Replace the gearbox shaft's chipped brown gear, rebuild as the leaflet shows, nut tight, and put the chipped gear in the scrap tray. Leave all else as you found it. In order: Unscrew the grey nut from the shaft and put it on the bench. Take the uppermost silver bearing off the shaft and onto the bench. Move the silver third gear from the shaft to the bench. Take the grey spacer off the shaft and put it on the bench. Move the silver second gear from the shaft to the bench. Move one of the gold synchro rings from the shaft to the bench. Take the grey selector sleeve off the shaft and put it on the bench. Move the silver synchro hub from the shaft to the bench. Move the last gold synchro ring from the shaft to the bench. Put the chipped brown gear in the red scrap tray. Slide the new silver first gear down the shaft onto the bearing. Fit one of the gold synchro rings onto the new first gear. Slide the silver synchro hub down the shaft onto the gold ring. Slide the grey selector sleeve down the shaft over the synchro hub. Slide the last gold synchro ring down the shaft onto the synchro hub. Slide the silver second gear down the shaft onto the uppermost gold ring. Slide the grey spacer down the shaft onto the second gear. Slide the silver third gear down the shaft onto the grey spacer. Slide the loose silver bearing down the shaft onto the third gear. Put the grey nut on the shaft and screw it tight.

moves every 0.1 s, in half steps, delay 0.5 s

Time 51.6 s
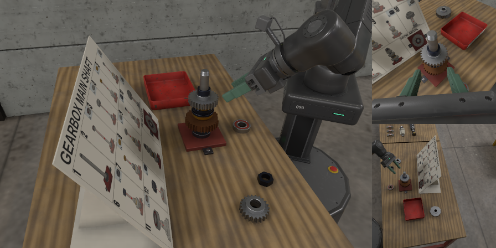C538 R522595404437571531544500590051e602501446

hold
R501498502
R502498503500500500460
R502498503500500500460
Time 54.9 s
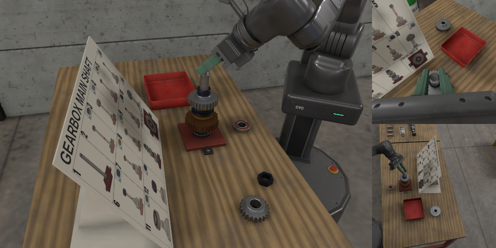C538 R509584411439573532545498589019e599499452

hold
R501498502
hold
hold
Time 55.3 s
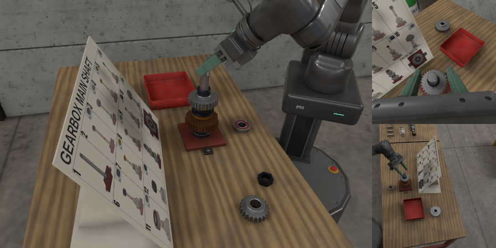C538 R510584411439572532545498589051e600499452

hold
hold
R502498503
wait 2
R504524500498500501500
R505550497499500503500
R504556495499500503500
R504548495498498504500
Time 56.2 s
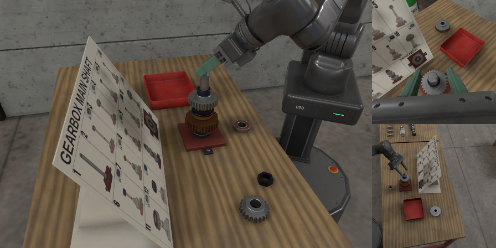C538 R510584411439572532545498589051e600499452

R498532501
R492518505
R493506507
hold
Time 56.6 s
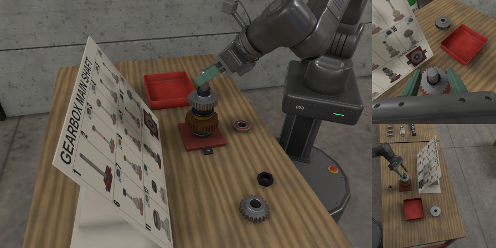C538 R511593410438572532545499589051e598501449

hold
R503498501500500500460
R503498501500500500460
R501498502500500500460
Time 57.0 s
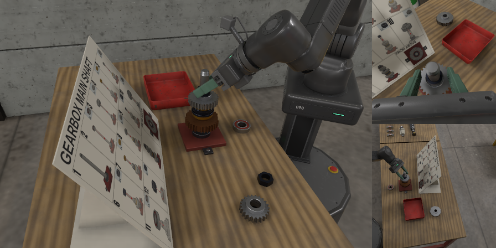C538 R509598410437571531544500590051e596503447

hold
R501498502500500500468
hold
hold
hold
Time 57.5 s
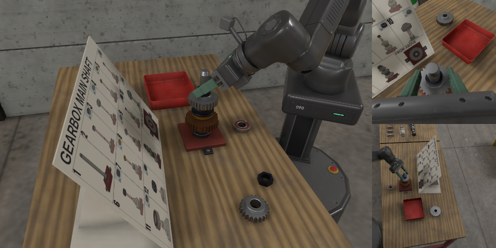C538 R509598410437571531544500590043e596503447

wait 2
R501478502
R501458502
R502442503
R501436502
R501434502
R505438497
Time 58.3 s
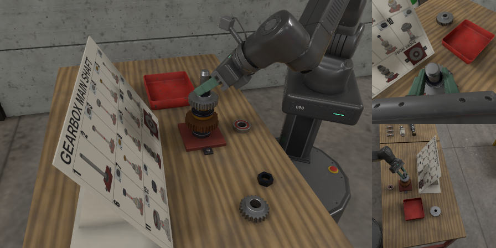C538 R509597411437571531544500590031e596502448

R521450480
R539466457
R554494438
R562522429
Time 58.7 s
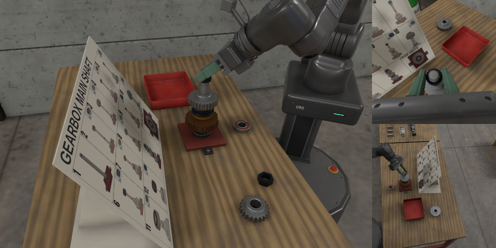C538 R509585411437571531544500590031e600499453

R562544429
R559554432
R559558435
R557560436
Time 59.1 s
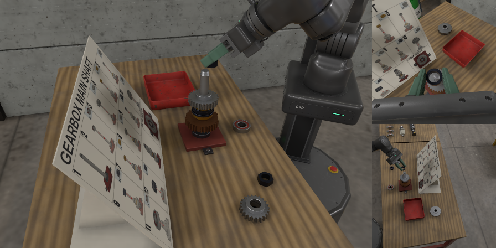C538 R515576404437571531544500590031e604499451

R555562437
R555562437
R557562436
R556560435
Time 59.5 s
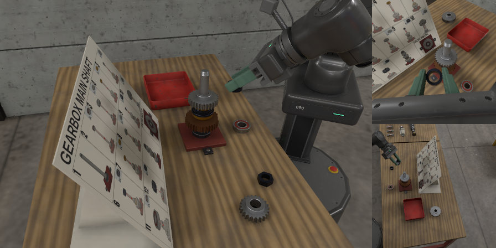C538 R528586388437571531544500590031e606504438

R554562436
R554564438
R545572448
R535580462
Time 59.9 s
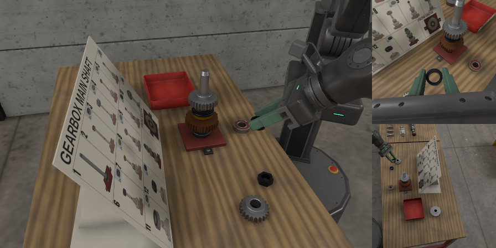C538 R540600373437571531544500590031e609513425

R520578478
R507566493
R503544501
R501524502
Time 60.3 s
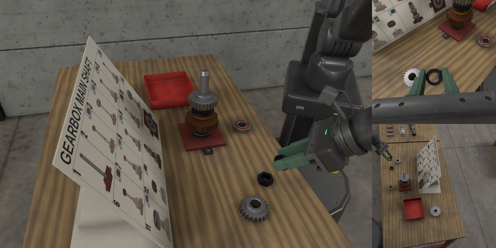C538 R552614359437571531544500590031e614525412

R499510503
hold
hold
hold
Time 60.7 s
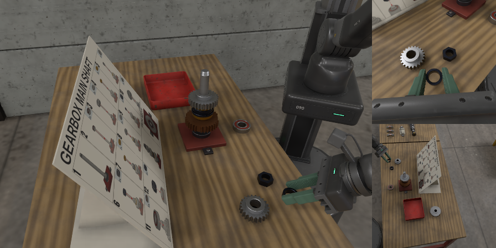C538 R555630355437571531544500590031e614534405

hold
hold
R498498501
hold
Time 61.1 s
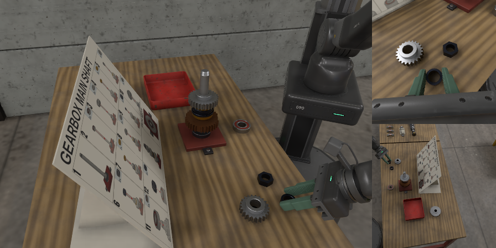C538 R555633355437571531544500590031e614534405

hold
hold
R501498502500500500520
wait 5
R499484503500500500540
R496458505500500500540
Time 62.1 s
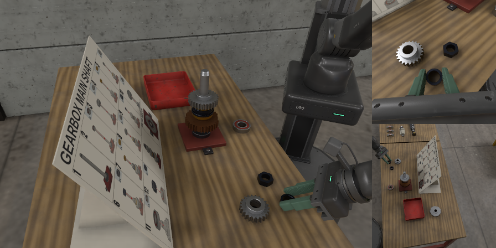C538 R555633355437571531544500590039e614534405

R486438523498500501521
R470434547
R455442568
R448452579
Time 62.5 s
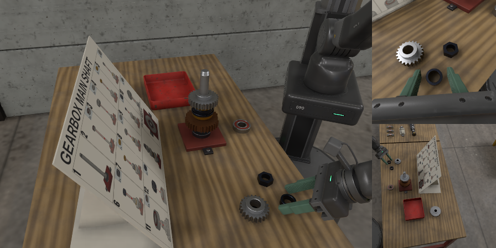C538 R555632355437571531544500590072e614534405

R447458582
R446460580
R447460582
R447460582
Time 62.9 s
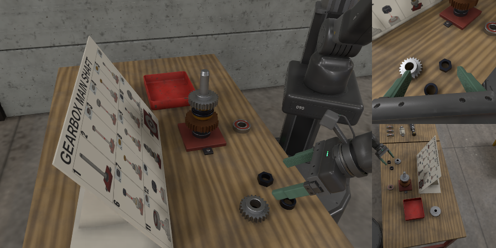C538 R549619364437571531544501590093e612522415

R447460582
R446460580
R441466579
R433480574
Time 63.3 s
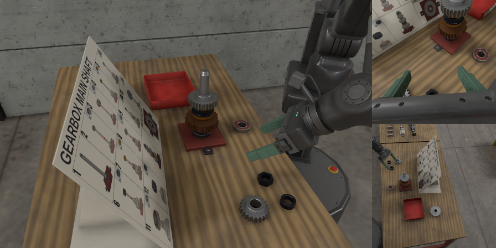C538 R537610382437571531544501590093e606512428

R432496561
R438512544
R451514528
R468510517
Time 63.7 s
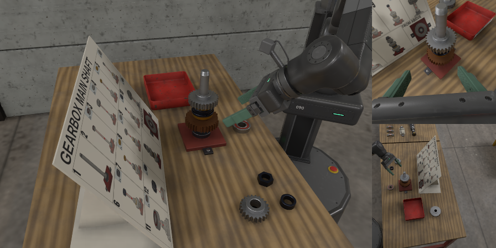C538 R525602399437571530544500590093e602504441

R485504510501500502500
R496500505
hold
R501496502500500500460
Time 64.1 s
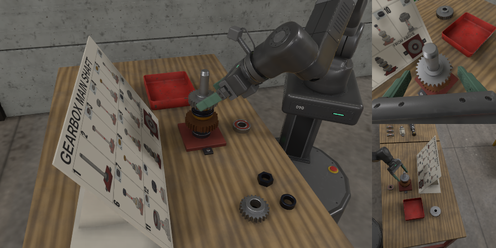C538 R511603410437571531544500590093e595504445

R501498502500500500460
R503498501500500500460
hold
hold
hold
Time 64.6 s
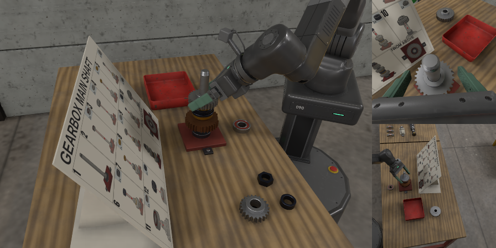C538 R509604411437571531544500590093e593505444

R502498503498500501460
R501498502498500501490
R501498502500500500490
R501498502500500500490
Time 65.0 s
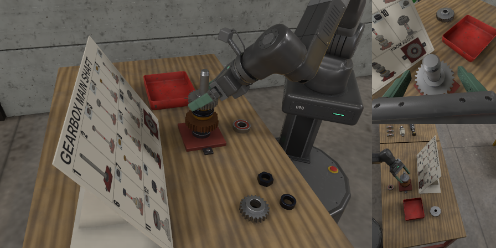C538 R509604410437571531544500590088e593505444

hold
hold
hold
hold
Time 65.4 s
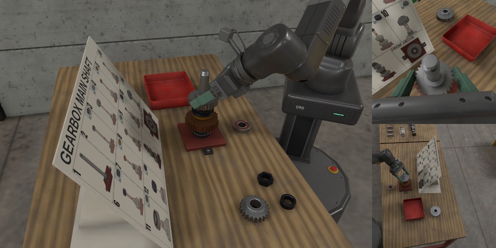C538 R509604411437571531544500590074e594505444

hold
hold
R504498502
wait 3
R501472502
R501442502
R504418502
R503412501
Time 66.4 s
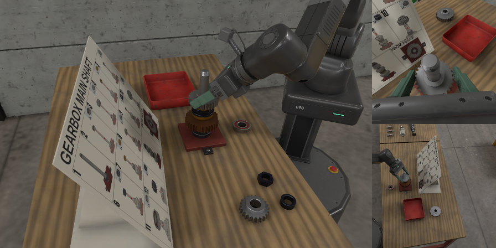C538 R509604411436571531544500590074e594505445

R503408501
R506414506
R520436528
R531464549
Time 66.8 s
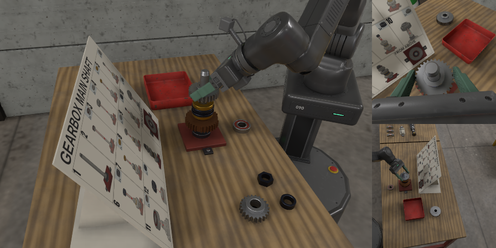C538 R509594411437571531544500590074e597501449

R541502566
R545538573
R541566566
R535580556
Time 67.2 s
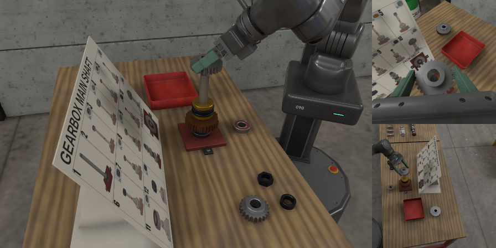C538 R511577413437571531544500590074e603496457

R532586548
R531588546
R530590545
R529592546
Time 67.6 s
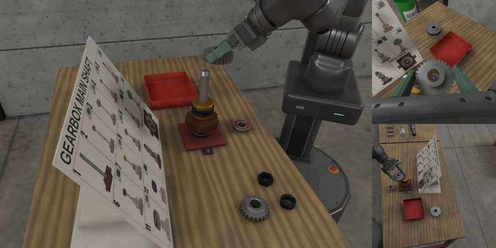C538 R520585428436571531544501590074e608492465

R524594539
R520594528
R512582516
R506566506
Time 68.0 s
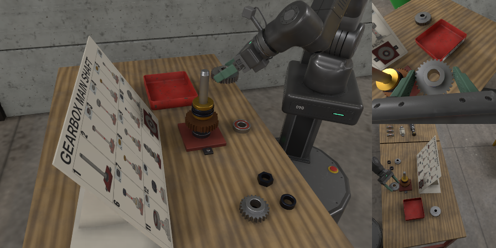C538 R526605438436571531544500590074e604494462

R504544502
R503524501
R503506501
hold
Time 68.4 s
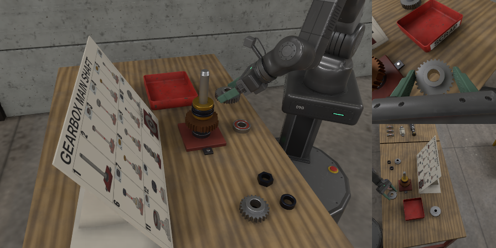C538 R530626444436571531544500590074e593501452

R501498502
hold
R501500502500500500519
hold
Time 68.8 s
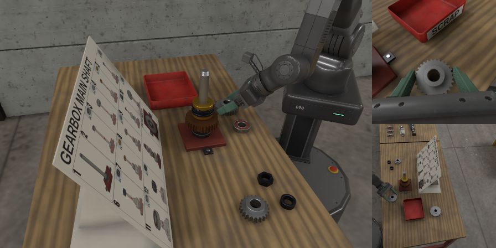C538 R530632444437571531544500590074e587506447

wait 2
R501494502
R501470502
R501444494
R503428470
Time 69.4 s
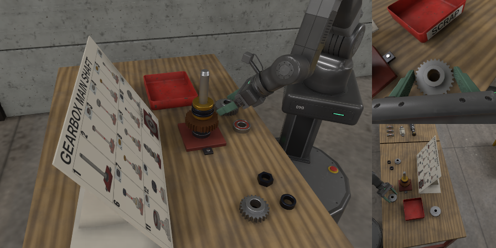C538 R530633444437571531544500590093e587506447

R503426444500500500479
R502438423
R501452410
R501458403
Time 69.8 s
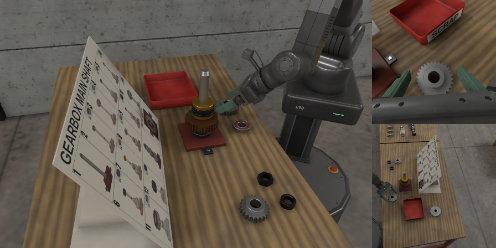C538 R530626444437571531544500590093e592502451

R501458403
R497458405
R487462414
R454480453
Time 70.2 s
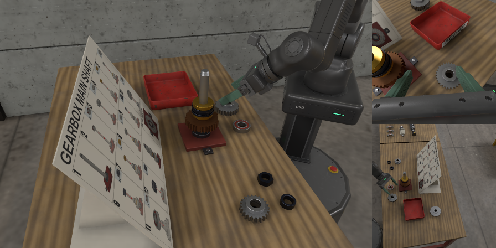C538 R530613428437571531544500590072e601499451

R425500497
R420510524
R434512530499500503500
R455508523
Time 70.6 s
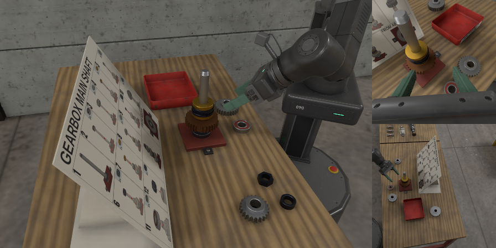C538 R528604407437571531544500590072e603502444

R476504515
R491502508
hold
hold
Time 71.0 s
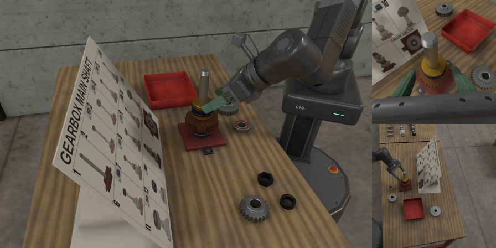C538 R513606409437571532544500590072e595505443

R503498501500500500460
R503498501500500500460
R501498502500500500460
R502498503500500500460
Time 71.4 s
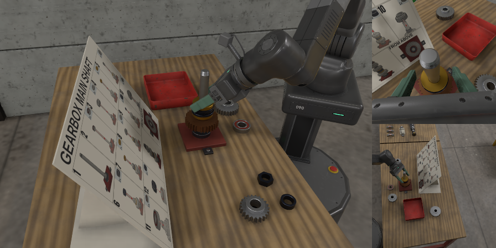C538 R509607411436571531544500590072e593506443

R502498503498500501490
R501498502498500501490
R501498502500500500490
hold
hold
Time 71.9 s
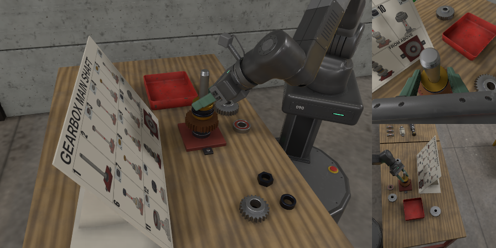C538 R509607411437571531544500590052e593506443

hold
hold
hold
R503468501
R503436501
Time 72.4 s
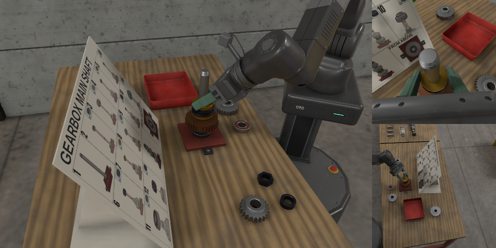C538 R509607411436571531544500590052e593506443

R504414502
R501408502
R501406502
R503414498
R515436474
R526466446
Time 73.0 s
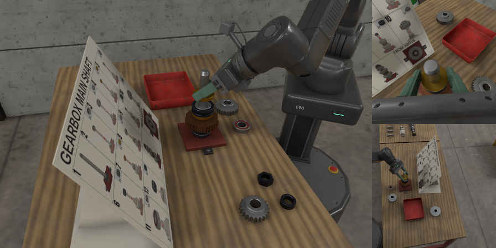C538 R509595411436571531544500590052e596502448

R532504426
R534540422
R531568429
R527582441
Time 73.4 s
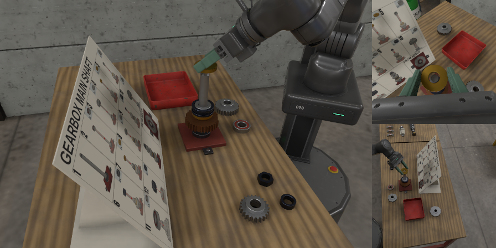C538 R510578409437571531544500590052e601498453

R524588447
R523588450
R522590451
R523590453
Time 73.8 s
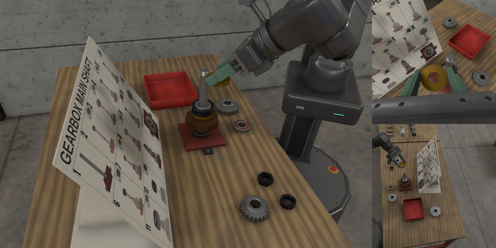C538 R517585392436570532544500590052e601504441

R520594460
R516596469
R508586483
R502568496
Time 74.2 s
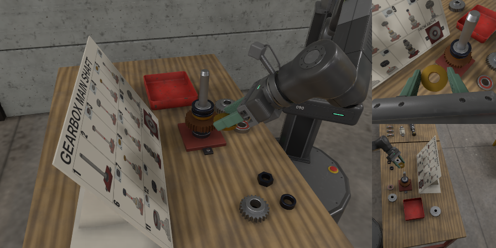C538 R522605380436570532544500590052e599514427

R501544502
R501524502
R501510502
hold
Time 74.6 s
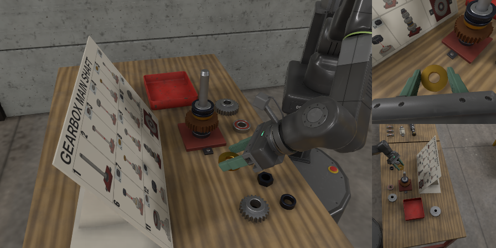C538 R525626373436570532544500590052e597526415

hold
R501500502500500500520
hold
hold
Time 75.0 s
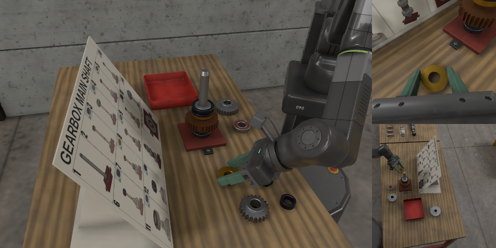C538 R525633373436570531544500590052e596530413

hold
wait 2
R501484502500500500504
R500460504
R500440519
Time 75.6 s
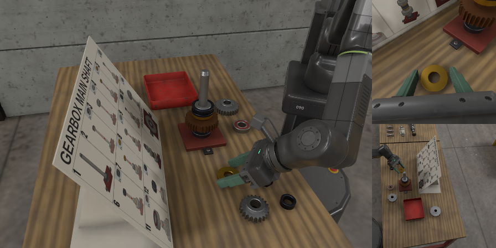C538 R525633373436570531544500590072e596530413

R499434543
R496436566
R495444579
R495452586
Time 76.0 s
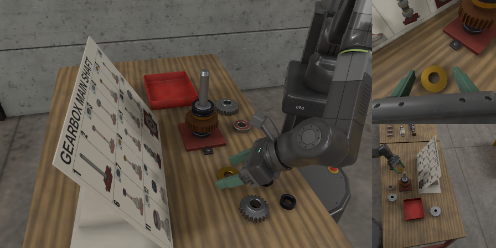C538 R525629373436571531544500590076e596528414

R493454587
R481464583
R460482576
R449498562
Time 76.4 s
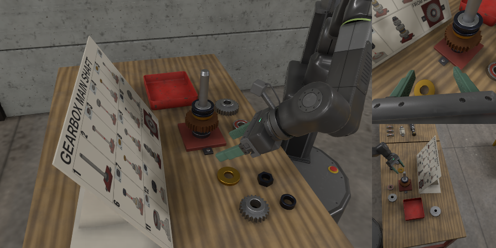C538 R524616386436571531544500590076e598515426

R450508541
R461512524
R473508514
R488504507
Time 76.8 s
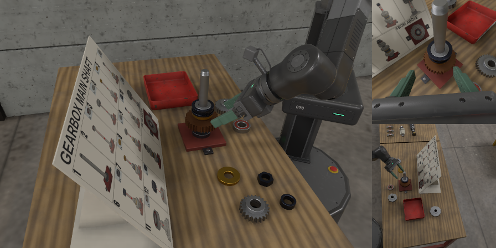C538 R519609404436571531544500590076e597506439

R496500505
hold
hold
R503498501500500500460
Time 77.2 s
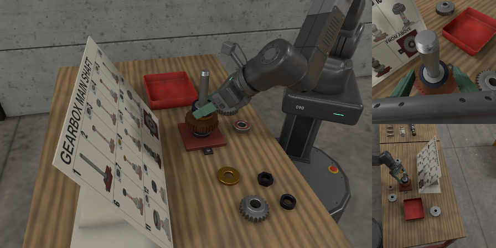C538 R510611410437571531544500590076e591507441

R503498501500500500460
R503498501498500501460
hold
R501498502500500500460
R501498502500500500490
R501498502500500500490
